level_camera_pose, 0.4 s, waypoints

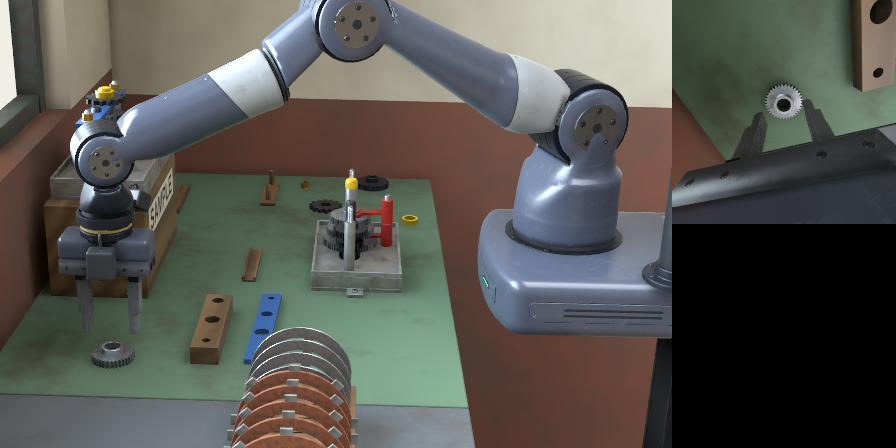R -273 616 1236, -1 100 0, 100 1 -2, 48. Camera 669, 1 36 93, 100 -2 0
R432654559499600500600501498048

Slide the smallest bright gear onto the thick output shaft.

R431656559499600500600501496039
